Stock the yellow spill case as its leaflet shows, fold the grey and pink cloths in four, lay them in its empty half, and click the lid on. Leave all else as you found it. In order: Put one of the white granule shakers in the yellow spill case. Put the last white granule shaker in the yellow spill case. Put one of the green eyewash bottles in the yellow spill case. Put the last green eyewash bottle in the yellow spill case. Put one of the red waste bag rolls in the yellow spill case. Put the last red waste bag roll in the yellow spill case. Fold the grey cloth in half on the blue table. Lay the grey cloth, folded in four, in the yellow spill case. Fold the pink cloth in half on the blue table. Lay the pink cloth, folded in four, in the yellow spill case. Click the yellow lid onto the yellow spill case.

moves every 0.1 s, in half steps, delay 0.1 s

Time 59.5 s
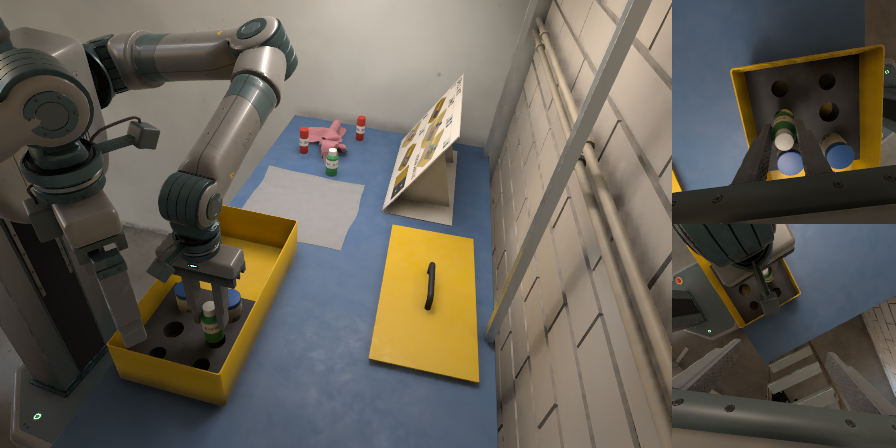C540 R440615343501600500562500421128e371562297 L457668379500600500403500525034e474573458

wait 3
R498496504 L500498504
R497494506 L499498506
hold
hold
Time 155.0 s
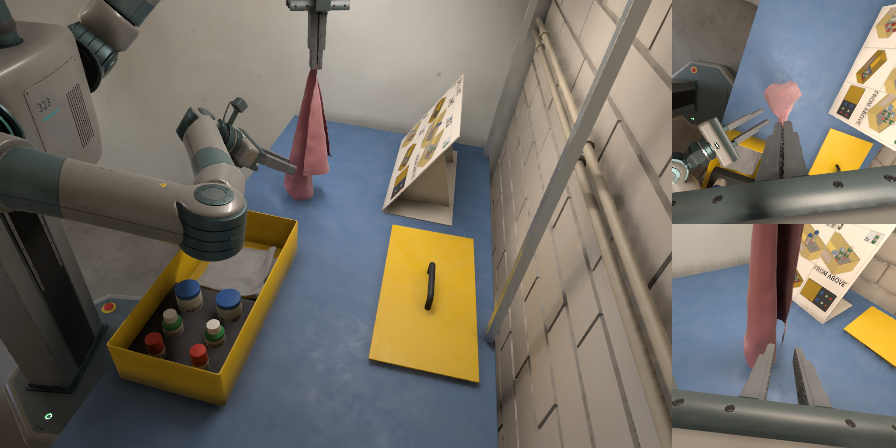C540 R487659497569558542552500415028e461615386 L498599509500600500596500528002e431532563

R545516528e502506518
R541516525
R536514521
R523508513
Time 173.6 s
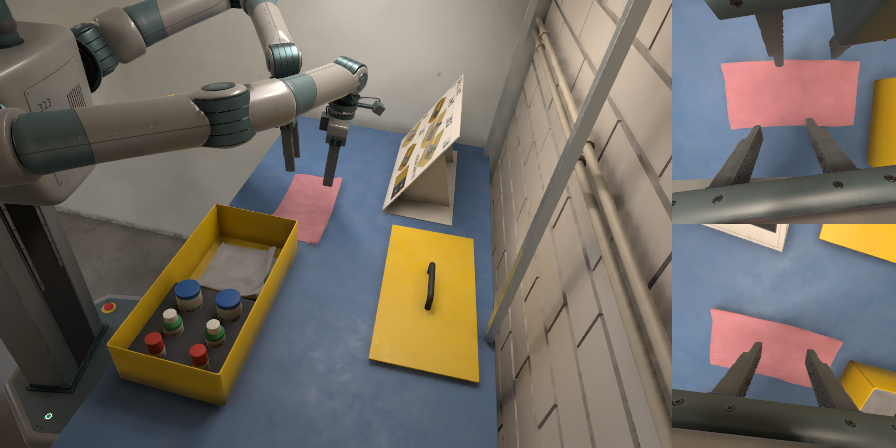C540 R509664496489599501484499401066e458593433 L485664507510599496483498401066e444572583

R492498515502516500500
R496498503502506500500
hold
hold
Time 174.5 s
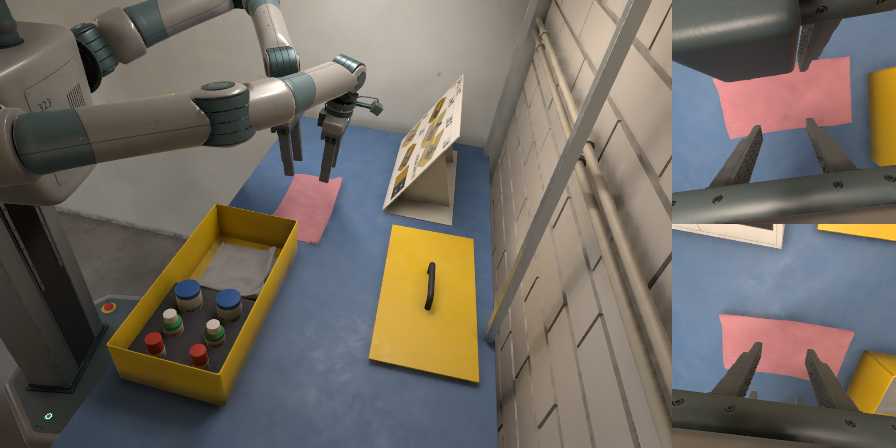C540 R508664499489599503477500403066e458593433 L486664504511599498477500403066e446571580

hold
hold
hold
R494518497 L497518496e507506495
R490542497 L495542493e513518490
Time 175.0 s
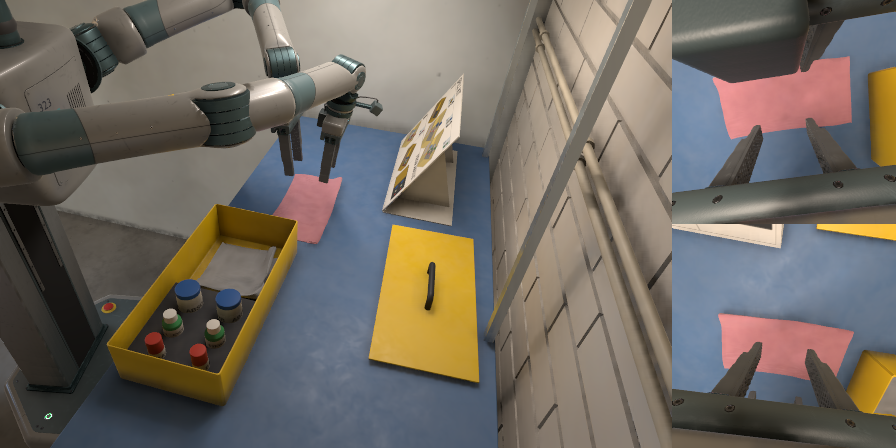C540 R508664498489599503477500403066e458593432 L486664504511599497477500403066e446571580

R487576494 L493576491e522538487
R487596492 L491594491e526554485
R489598495 L493598493e526558485
R491588495 L493588495e522554487
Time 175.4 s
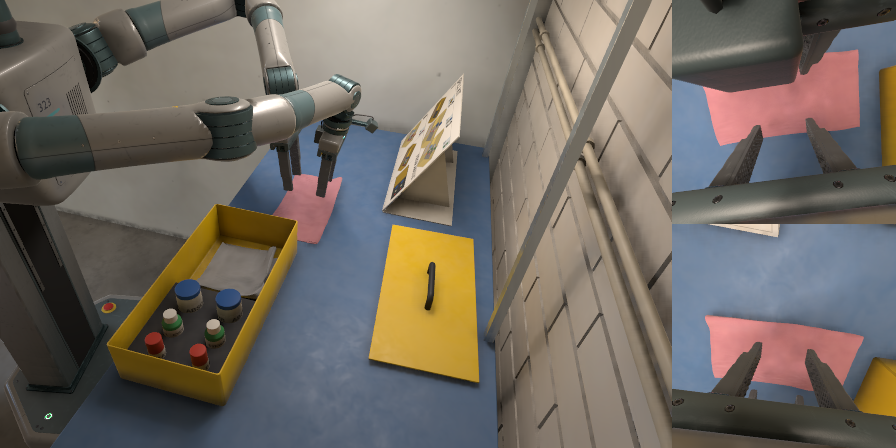C540 R506679498489599503477500403066e459601430 L485679503511599498477500403066e450579577

R492570497 L494570497e515546492
R494556497 L496556498500500500500e513538492
R496540498 L498540498e509526495
R498526498 L498528498
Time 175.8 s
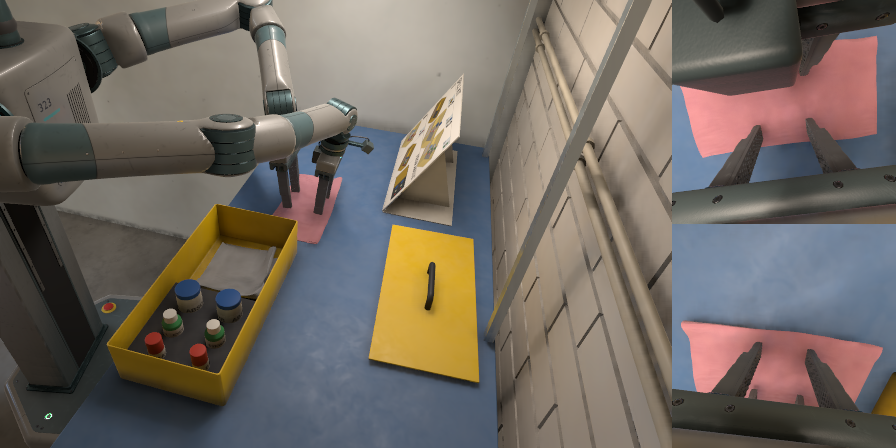C540 R505690498489599503477500403066e459608431 L485690503511599498477500403066e452585576

R498514498 L498514498
R496506498500500500490 L498506498500500500490
R498506498500500500490 L500506498500500500490
R500506498500500500490 L500506500500500500490
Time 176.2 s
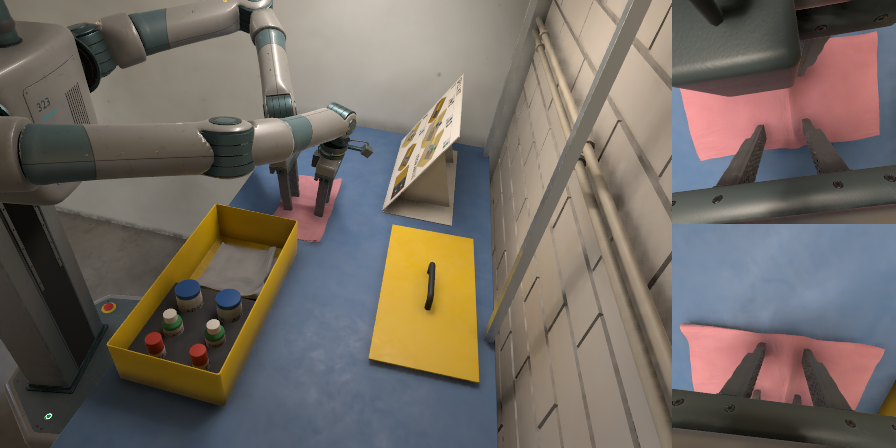C540 R505691498489599503477500403056e458609432 L485691502511599497477500403056e453586575

R500506498500500500490 L502506500500500500490
R502506496500500500490 L502506500500500500490
R502506496500500500490 L504506499500500500490
R502506496500500500490 L502506498500500500490
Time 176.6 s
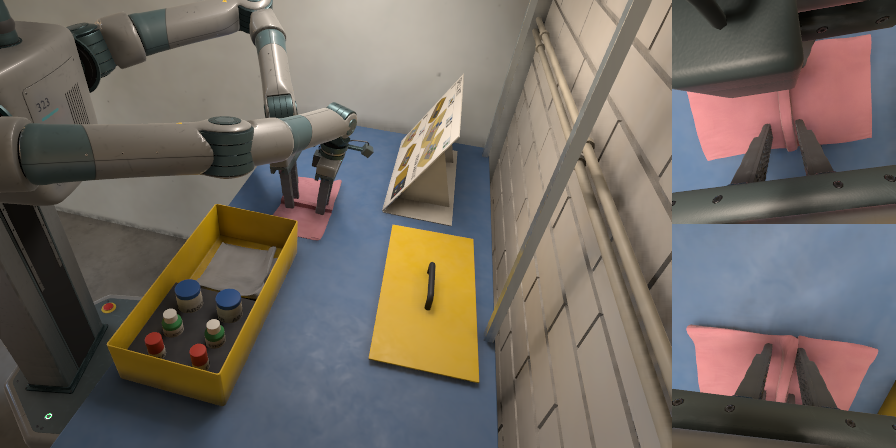C540 R506691497490599502477500403036e458609432 L485691502511599497477500403036e453586575

R502506496500500500490 L502506498500500500490
R502506496500500500490 L502506498500500500490
R502506496 L504506499500500500490
R502506496500500500490 L504506499500500500490
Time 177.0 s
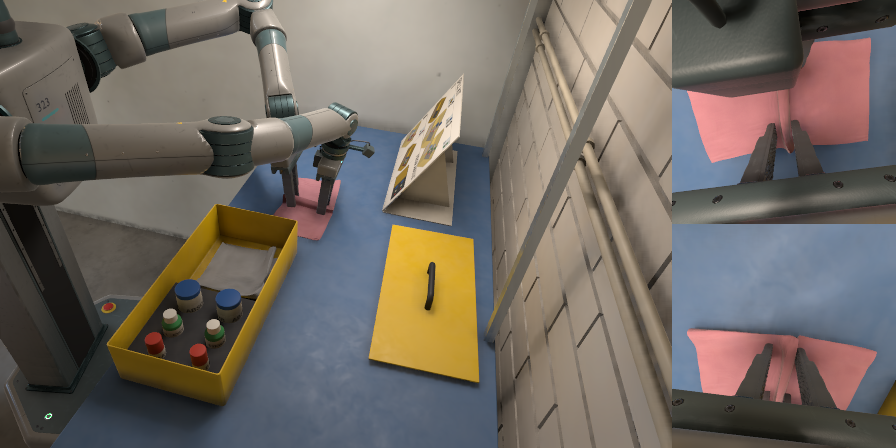C540 R507691497490599502477500403026e458609433 L486691502511599497477500403016e453586575

R500506498500500500490 L502506498500500500492
R500506498500500500490 L500506498500500500493
R498506498500500500492
R498506498500500500492
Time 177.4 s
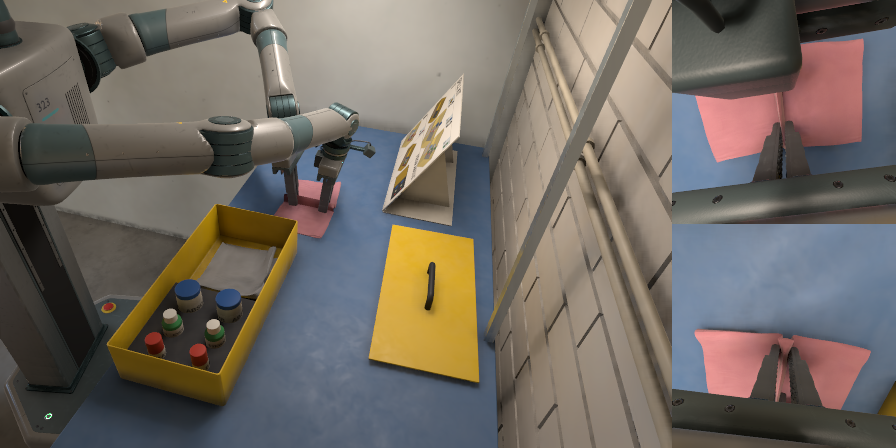C540 R507691497490599502477500403007e458609433 L486691502511599497477500403006e453586575

hold
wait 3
R496484498 L498484500
R496460498 L498460500
R496428498500500500495 L498428500
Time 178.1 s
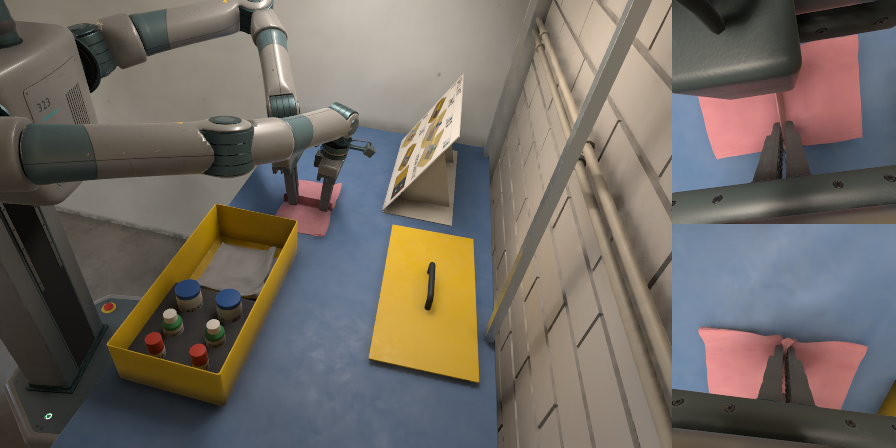C540 R507690497489599502477500403005e458608432 L487690502510599497477500403006e452585575

R494402499 L494404497e483446510
R492392497 L492392499e481440506
R494392497 L494392499
R496394498 L496394500
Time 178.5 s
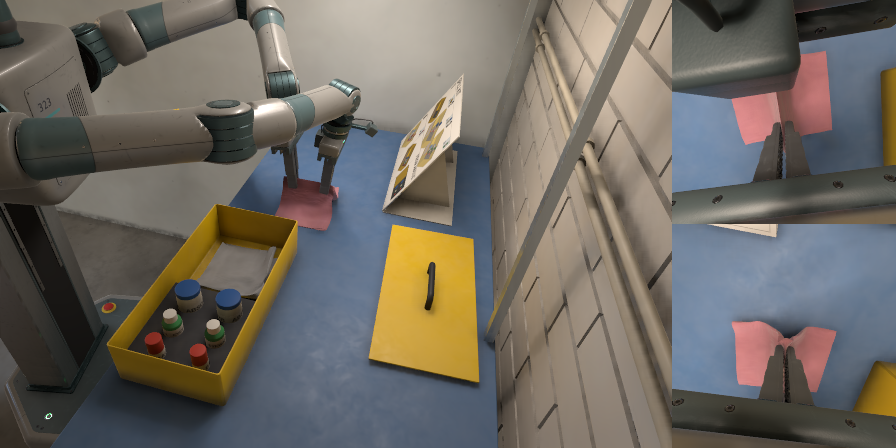C540 R507672497490599502477500403004e459597430 L486672502511599497477500403006e449575578

R496394498 L498394500
R496392500 L496394498e480450501
R494396497 L496396498e480450499
R494408497 L494408497e482456498
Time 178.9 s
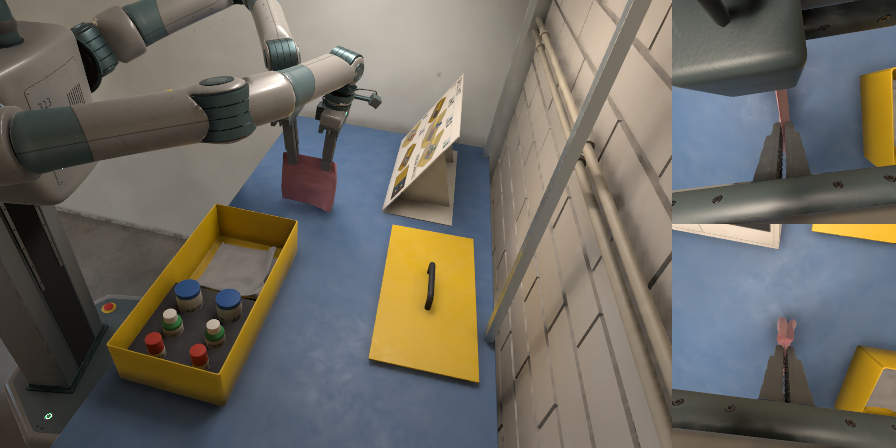C540 R506654497490599502477500403004e458587430 L486654502511599497477500403006e444566579

R496426498 L496426500
R496456498 L496456500
hold
R496494498
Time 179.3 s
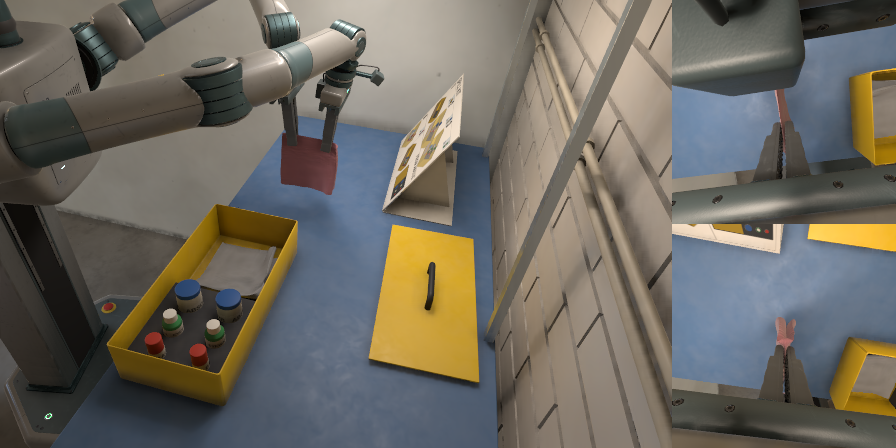C540 R506645497489599502477500403004e457582432 L485645502511599497477500403006e442561579

L498498498
hold
hold
hold
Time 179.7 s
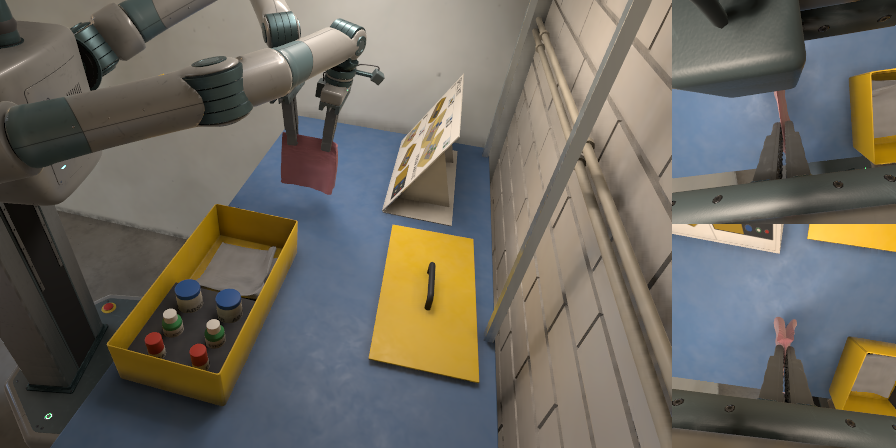C540 R506645497490599502477500403004e457582432 L485645502511599497477500403006e442561579

hold
hold
hold
hold
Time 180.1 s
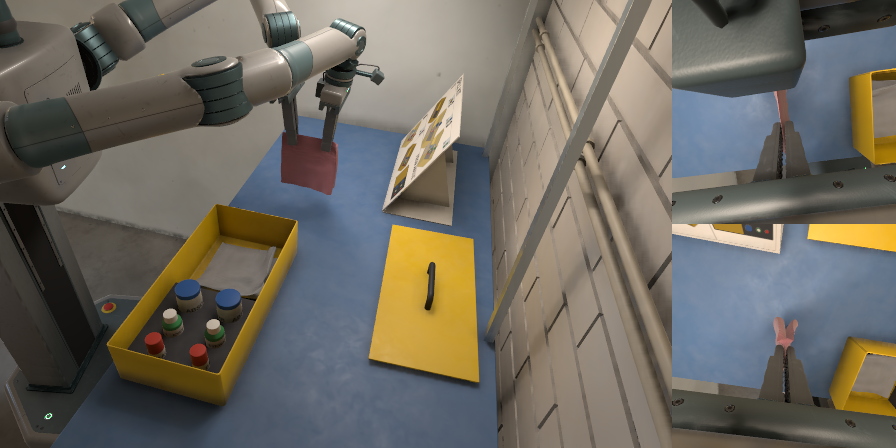C540 R506645497490599502477500403004e457582432 L486645502511599497477500403006e442561579

hold
hold
hold
R478498481 L478498481
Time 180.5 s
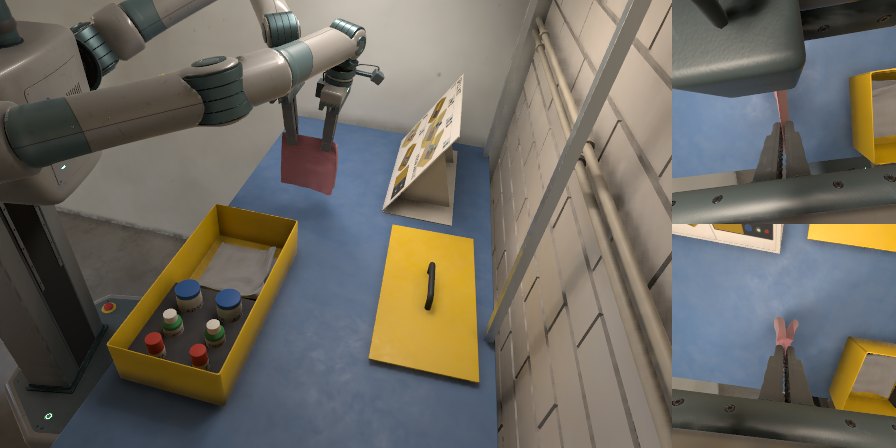C540 R506645497490599502477500403004e457582432 L486645502511599497477500403006e442561579

R456498464500502500500 L456498464
R429496441 L429498443502502500500
R411496424502502502500 L412496427e516474454
R402498411502502502500e505474364 L404498415500502500500e520468438
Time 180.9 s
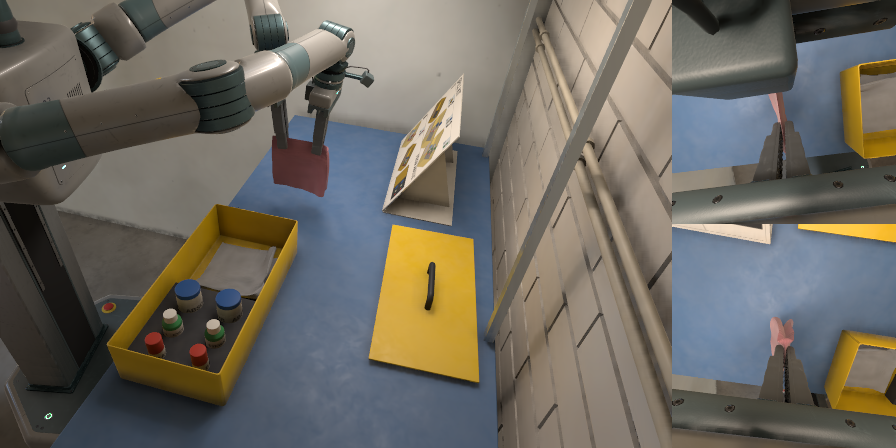C540 R497645489490600502476500403004e459578414 L476645494511599498476500403006e444558574

R404498401 L405498405500502500500
R415498391500502502500 L416500395
R430500380 L432500383
R446506372504502502500 L447506374504500500500e538478362
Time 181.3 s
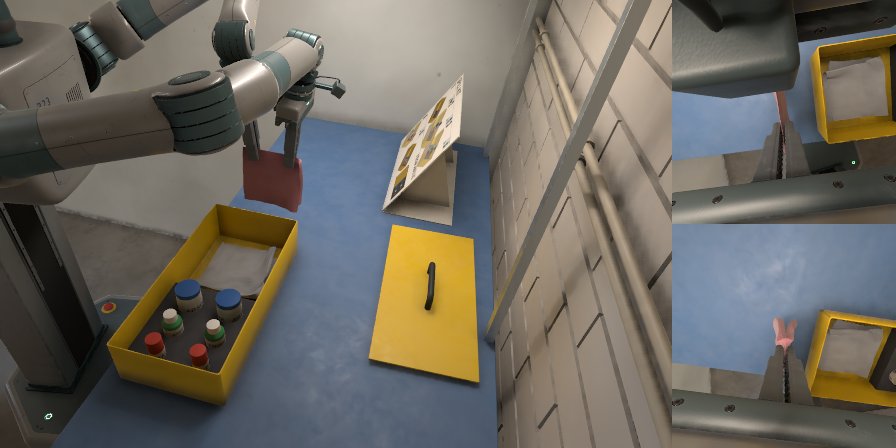C540 R482645472491600503475501403004e458574390 L462645477511599498475501403006e449552558

R456514369510502501500 L458516372508500499500e534482339
R461532374518502498500 L463532376519500496500e527488314
R464550383527502493500 L466550385527500493500e520502295
R469564397527500493500 L469564397525500493500
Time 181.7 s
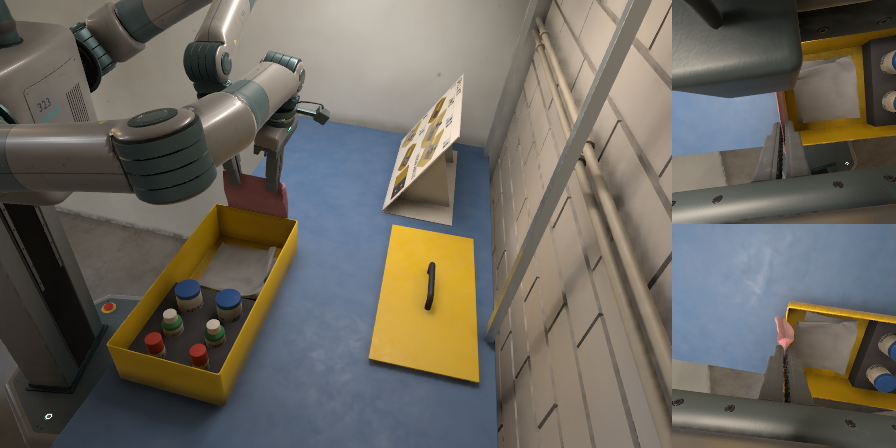C540 R476650450492599513474510404004e452579362 L455650455513599508476511404006e454549527

R471570408521500495500 L471572410519500494500
R476576420 L476576422
R479580429 L479580429
R480580437 L480578437500500498500
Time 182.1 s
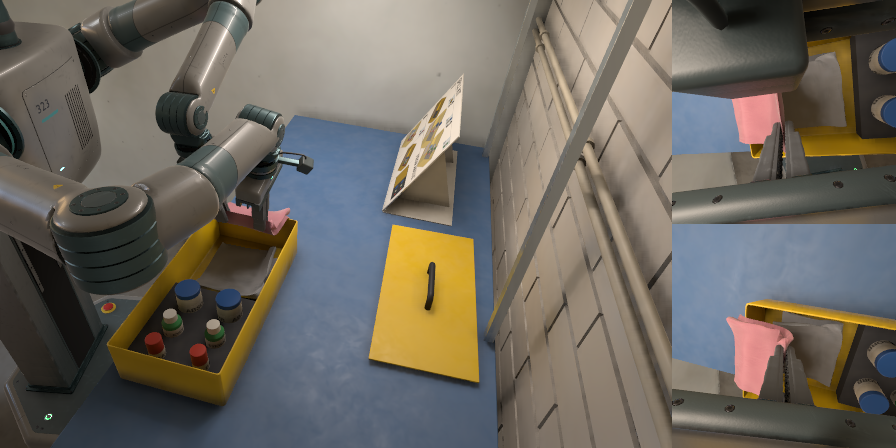C540 R472663434494597522474520405004e443590342 L451663440515597517476520405006e456556502

R481574443 L481576443
R482570447e471538458 L482570447e501552430
R484568452e472536462 L486568452498500500500e500552439
R485564458e474534466 L487564458
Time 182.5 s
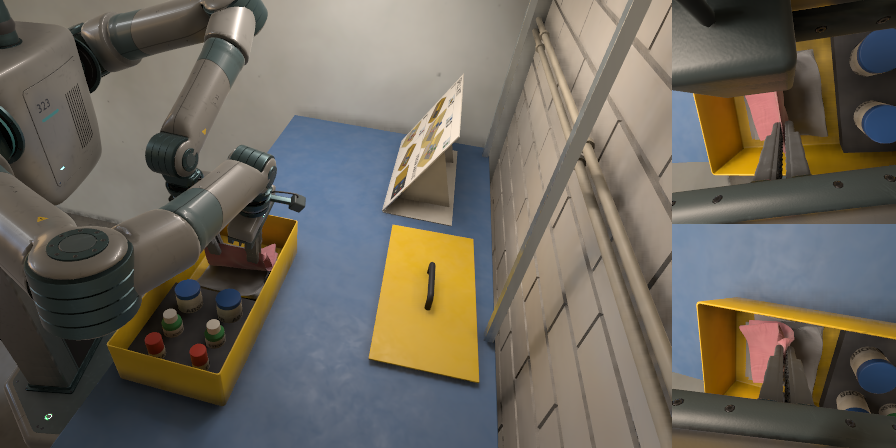C540 R469676424494597522474520405004e437597334 L448676430515597517476521405006e456566488

R486556464e477534473 L488556464e505562460
R491538475e484524482 L491538475e507550477
Re491514489 L494518487
hold
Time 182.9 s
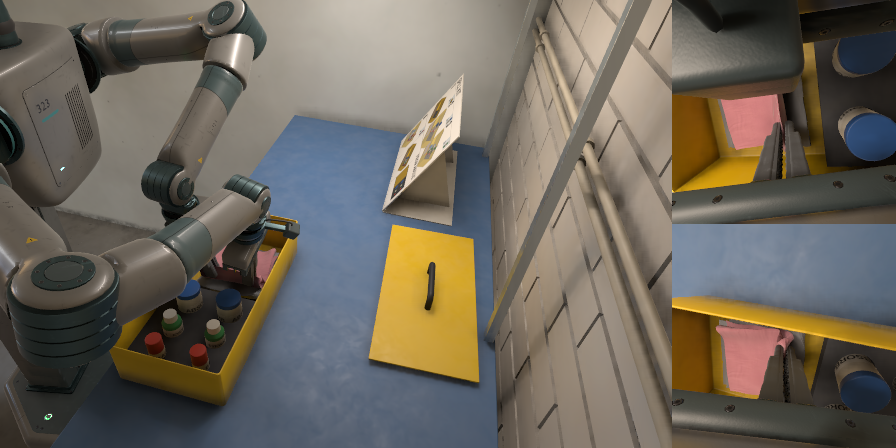C540 R468684419494597522474520405004e434601330 L447684424515597517476520405006e456574483

hold
hold
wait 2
R500498504
R501498506 L499500506
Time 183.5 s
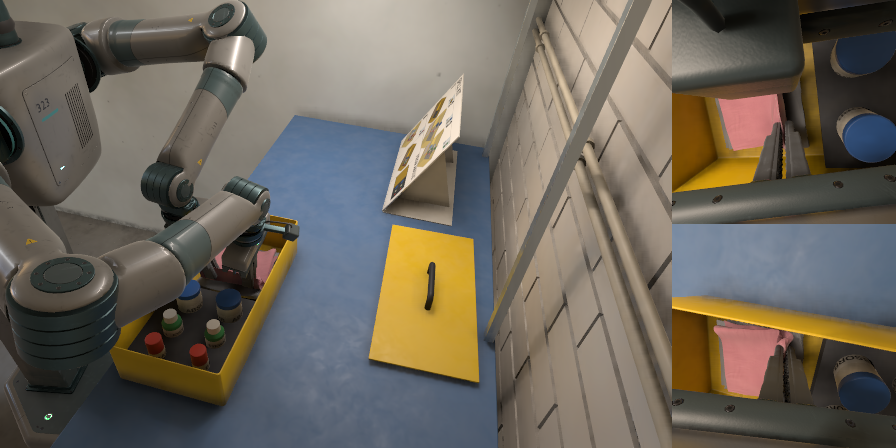C540 R467684419494597522474520405004e434601330 L447684424515597517476520405006e457574483

hold
hold
hold
hold
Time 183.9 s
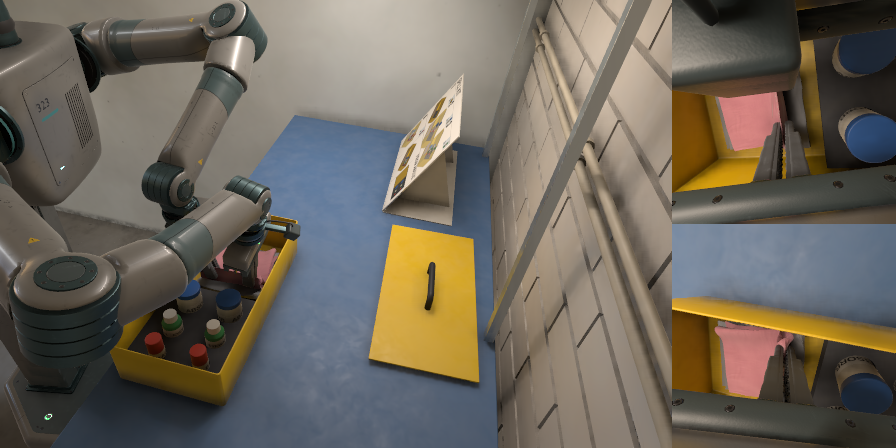C540 R468684419494597522474520405004e435601331 L447685425515597517476520405006e457574483

hold
hold
R498498502500500500536 L498498502500500500534
hold
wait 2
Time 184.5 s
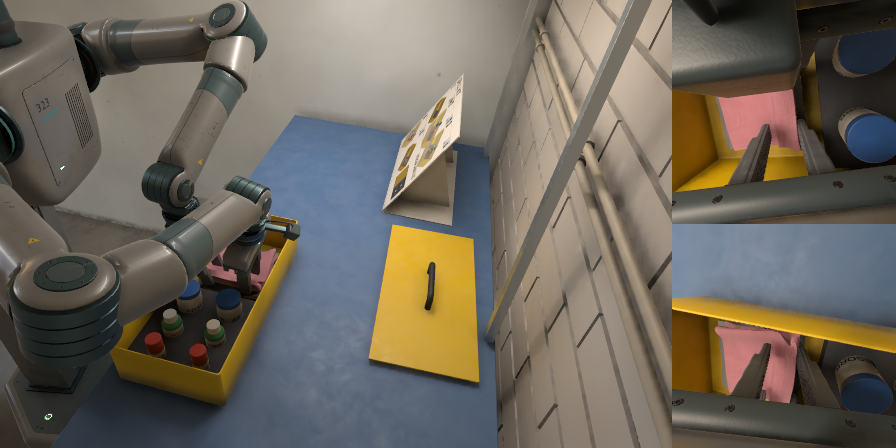C540 R468684419494597522474520405040e435602330 L447685425515597517476520405040e457574483

L498496502
R498482500 L496480500
R497460496 L497458496
R502428498496500501500 L494430501494500501500
R507404505490500503500e515436522 L491406509488500502500
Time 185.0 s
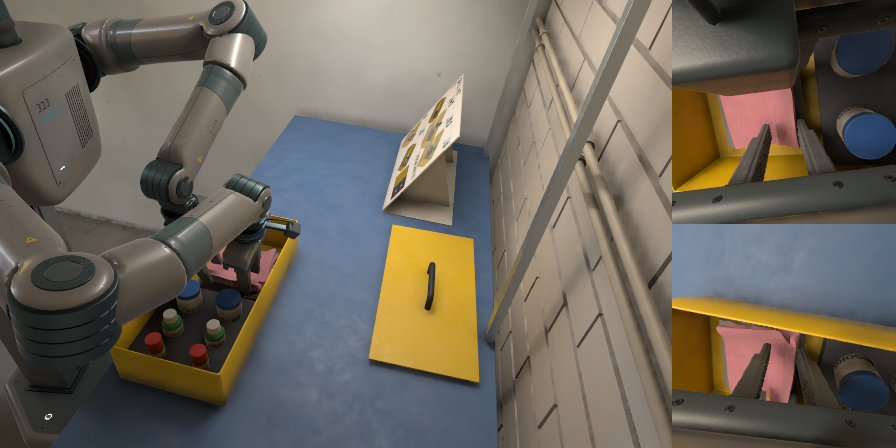C540 R468681419494597522474520405040e434599330 L447680424515597517476520405040e456570484

R518390518481500506500 L489392527481500504500
R525390529475498507500 L489390539475502507500
R526404532475498507500 L489406541475502507500e508448614
R521426527477498505500 L492426535479502505500
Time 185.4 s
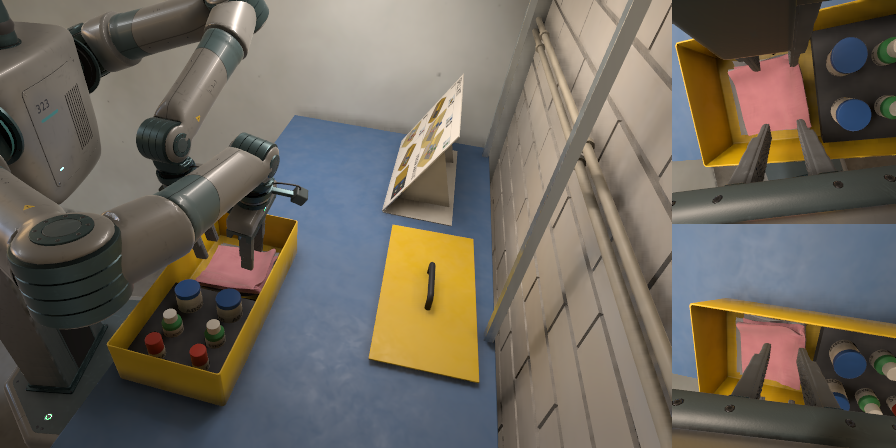C540 R471662422491599511474509404040e441585340 L445662428513599505475508403040e457560502

R512454516 L491454521
R503478506 L493478507496500503500
L496492501
hold
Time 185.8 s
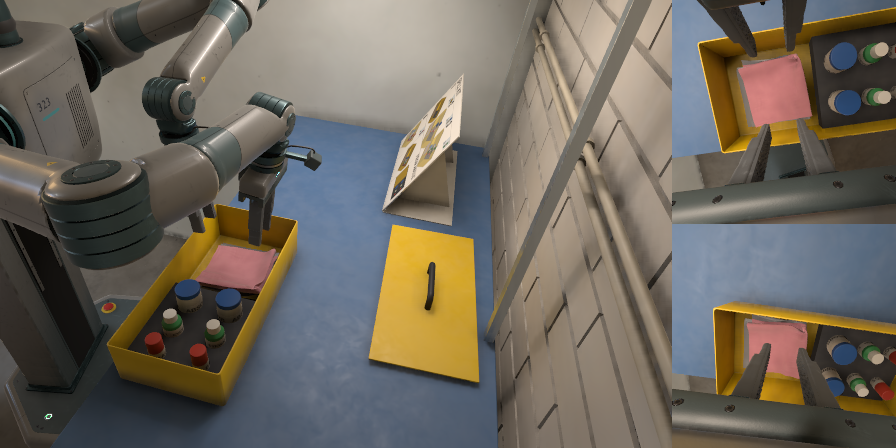C540 R473655424489599503475501403040e444580346 L444655432511599497475500403040e457556509

R498498502
hold
hold
hold
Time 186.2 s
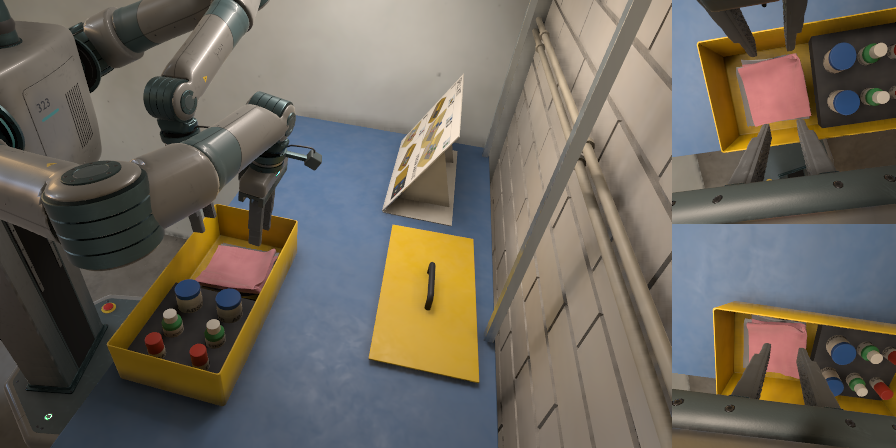C540 R473655424489599503475501403040e444580346 L444655432510599497475500403040e457556510

L498500502
hold
hold
L498498504
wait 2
B502499499
B509495496
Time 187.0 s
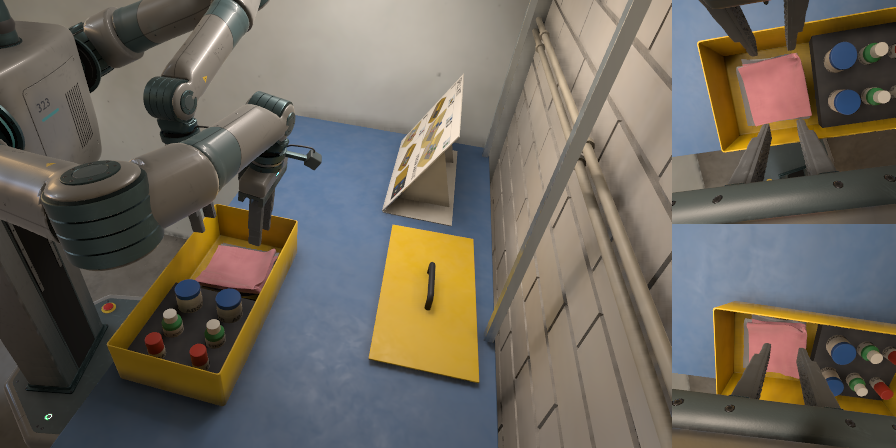C540 R473655424489599503475501403040e444580346 L444655432510599498475500403040e457556510

B520489491
B532483487
B540478483
B545475481
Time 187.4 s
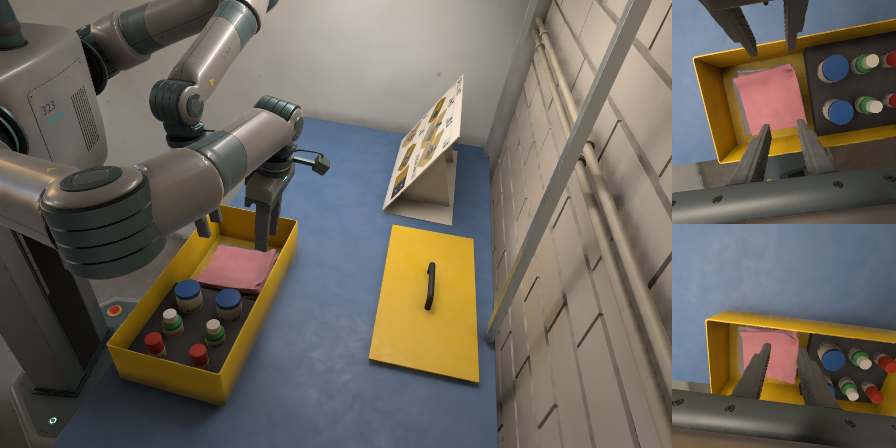C540 R482655415490599503472500404040e452581335 L453655423511599497472500404040e471557498

B545475480
B542477482
B535480484
B526485488
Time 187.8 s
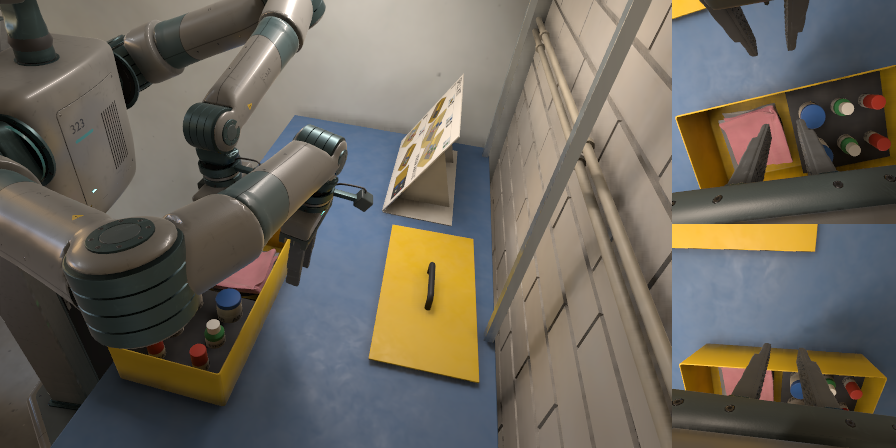C540 R498655394490599505466501406040e462580318 L469655405510599497467500406040e490556480

B515492493
hold
R495496507498500500500
hold
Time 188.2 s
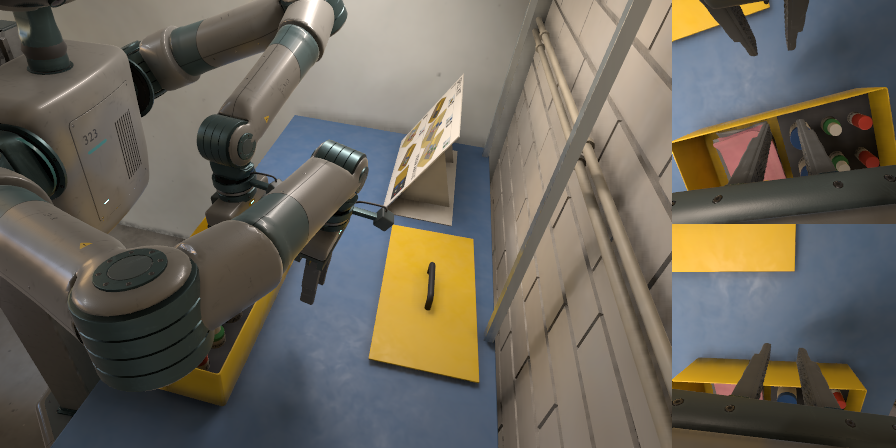C540 R501655389490599505465501406040e464580314 L473655399510599497465500406040e494556476

hold
hold
hold
hold
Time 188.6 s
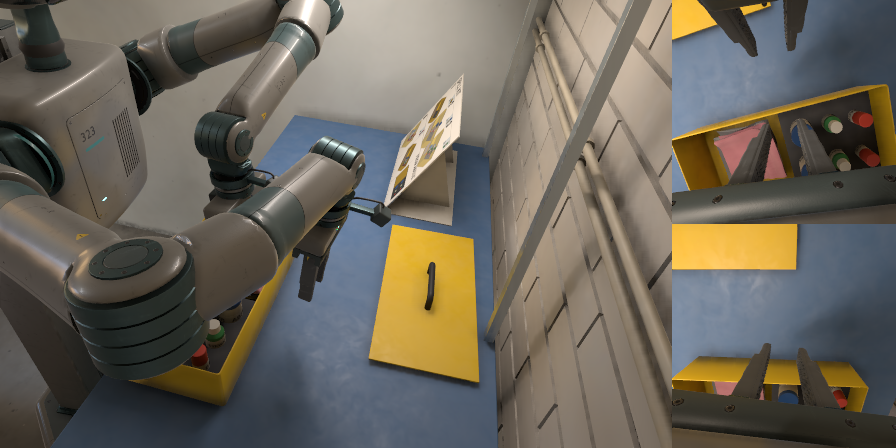C540 R501655389490599504465500406040e464580314 L473655399510599497465500406040e494557476

hold
R491482489500488498500
R487468472500474496500
R483456456502464496500
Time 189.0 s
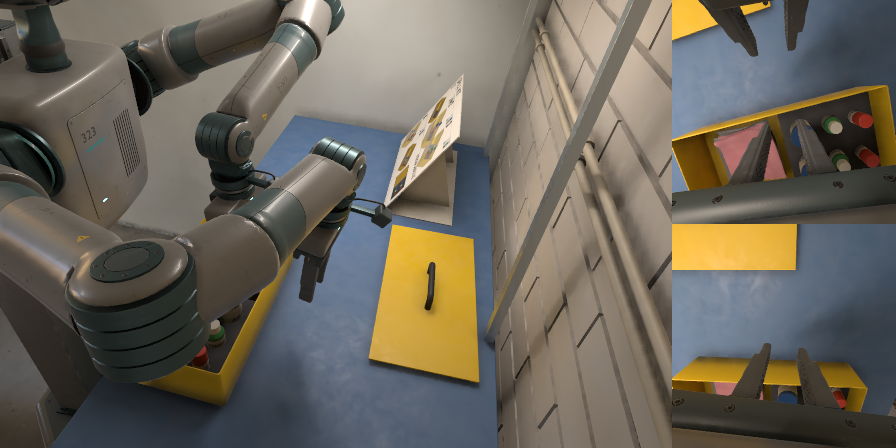C540 R501654388490599504468500405040e462580313 L473655400510599496465500406040e494556476

R480450451502458496500
R478446449503454494500
R478442449501454494500
R478444449501454494500
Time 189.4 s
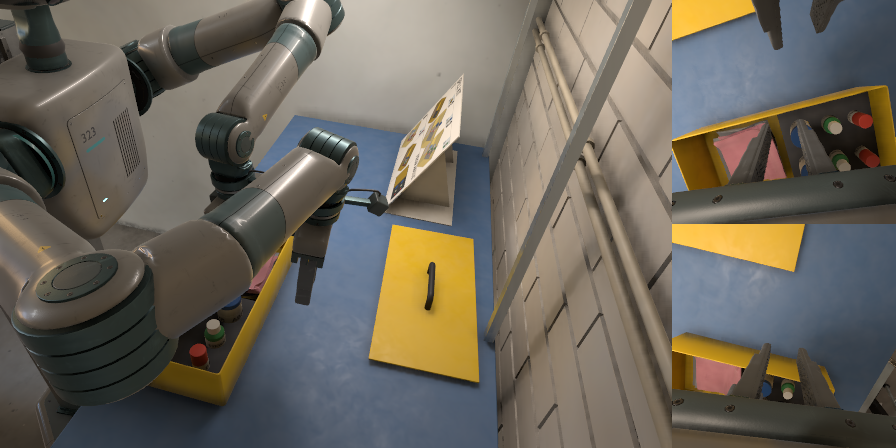C540 R498645379492600503493503400040e455577305 L473655399510599496465500406040e494556476

R478444449500454496500 L504500502500502500506
R478444449500454496500 L521502509502510500500
R478444447500454496500 L545502514502520500500
R478444449499454496500 L572504521502530500500
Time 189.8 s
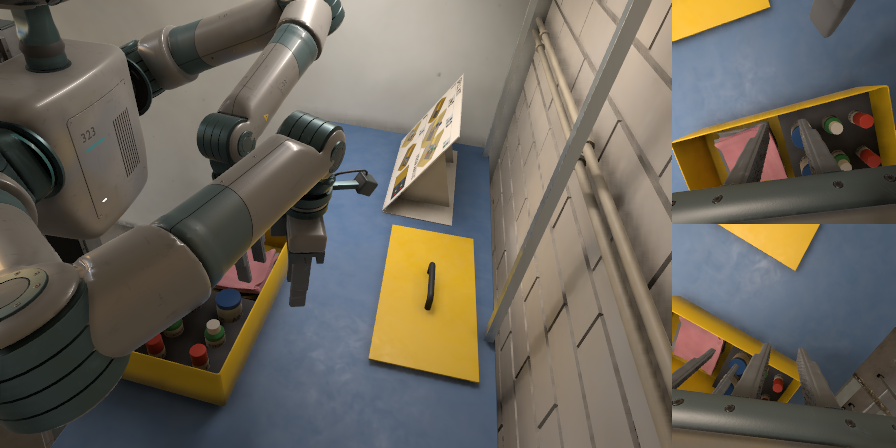C540 R494636369495600502521503402040e447575299 L475655400510599497462501408046e495558478

R478444449499454496500e457486472 L592506526504538502500
R478444449499454496500 L601508529504544502500
R478444449499454496500 L603508529504546500500
R476444449499454496500 L603508529504546500500e519538545
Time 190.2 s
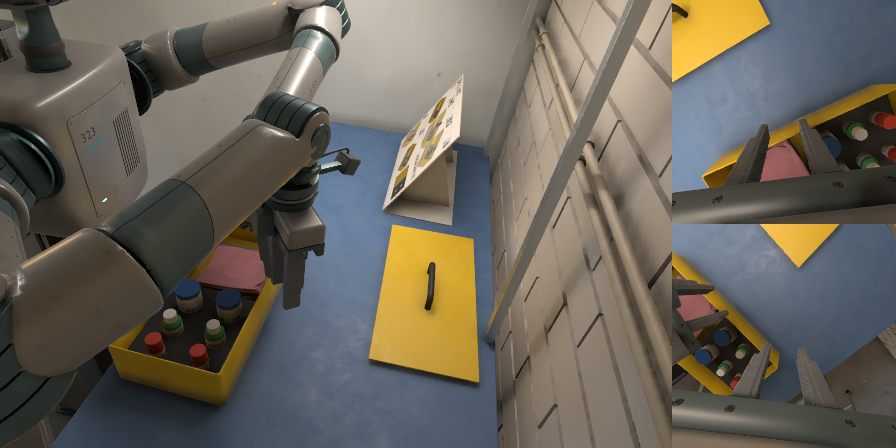C540 R491626360497600501548502412040e439573294 L491657404507600497442502419046e500565488

R476444449499454496500 L603506529504546500500e516536536
R478448453498456498500 L605506529504546500500e514536532
R483456460498464498500 L605508529504546500500e513538526
R489470474500476500500 L605508531504546500500
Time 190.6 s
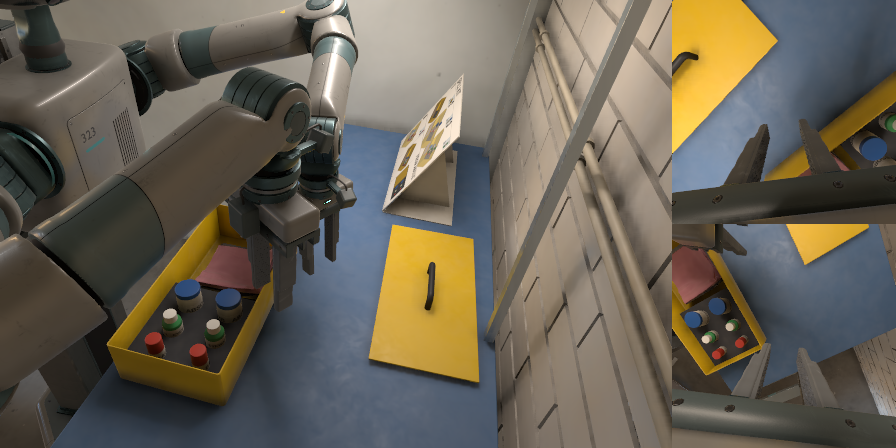C540 R487617351500600500570500429040e432573290 L509658409505600497421503438046e502571494

L605508531504546500500
R496494500500496500500 L603506529502546500500
L603508529502546500500
R498498504 L603508529502546500500e509538493
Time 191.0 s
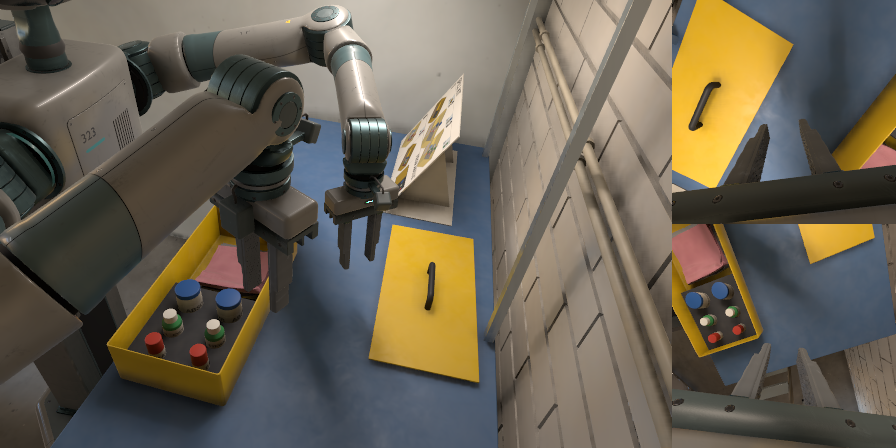C540 R487614348500600501575500434040e431573289 L528660414503600498407502462046e504578497

L603508529502546500500e506532485
L603508529502546500500
L605508529502546500500
L605506529502546500500
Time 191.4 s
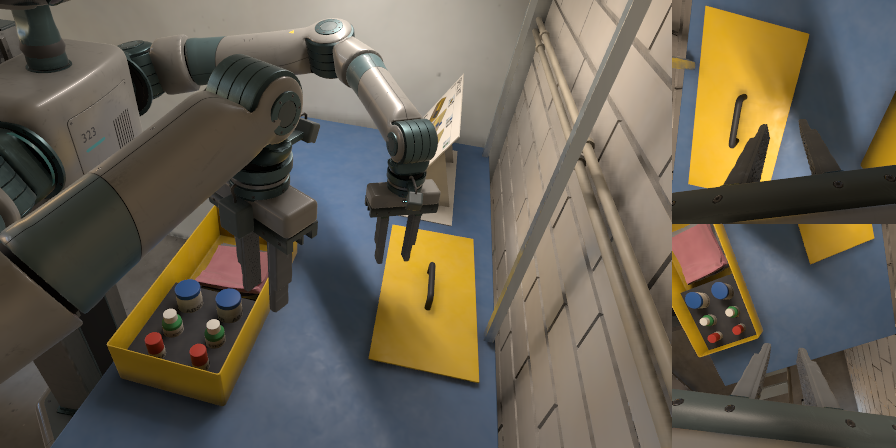C540 R487615348500600500575500434040e431573289 L546662419501600499401501489046e505584494

L601506527502544500500
L588504523500540500500
L570504519500532498500
L543502513500520498500
